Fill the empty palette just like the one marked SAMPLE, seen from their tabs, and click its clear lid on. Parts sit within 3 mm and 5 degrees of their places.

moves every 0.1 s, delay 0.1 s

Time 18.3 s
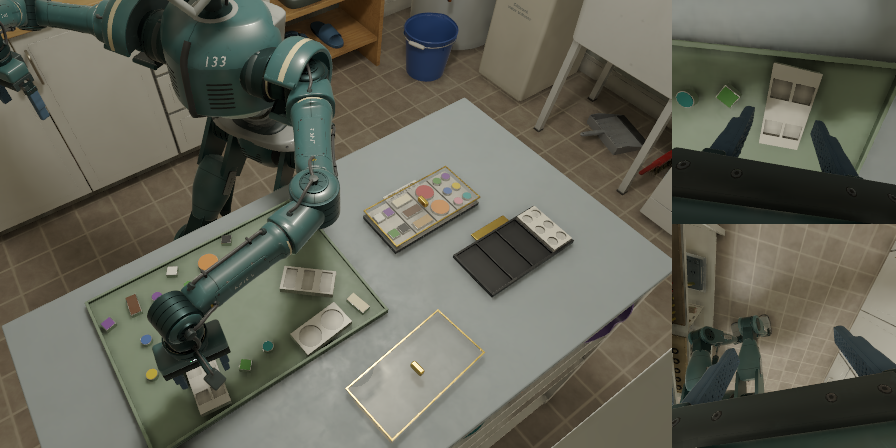C553 R321701486501600500412501547110e308678552 L438729339500600499410500455066e488674396

hold
hold
hold
L500508500
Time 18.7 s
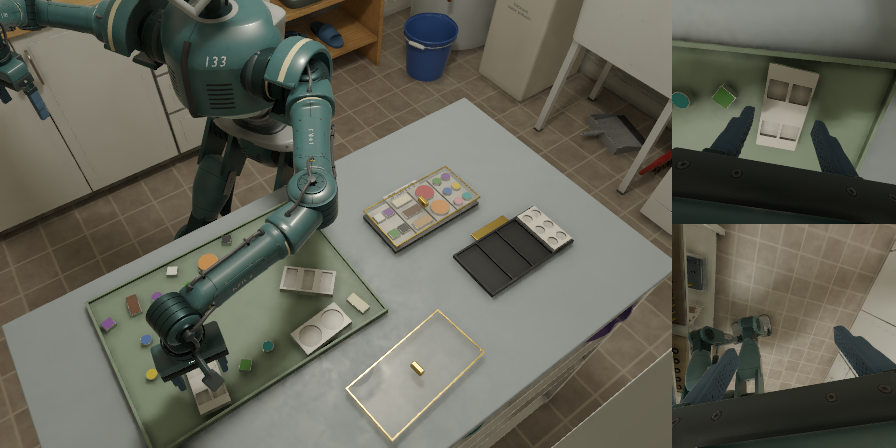C553 R321701486501600500412501547110e308678552 L438730339500600499410499455066e488674396

L500515499
L500516499501500500500
L500511500
L500506501
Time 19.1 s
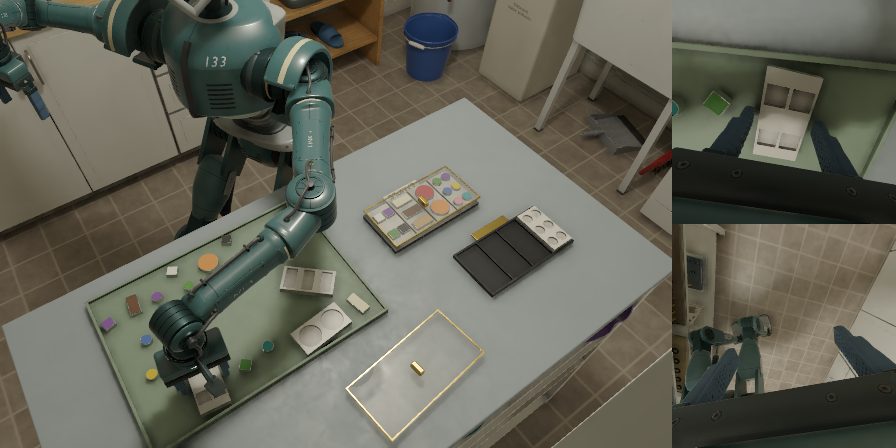C553 R321701486501600500412501547110e308678552 L438735339500600499410500455066e487676396

hold
hold
L500500499500500500480
hold
L500500500
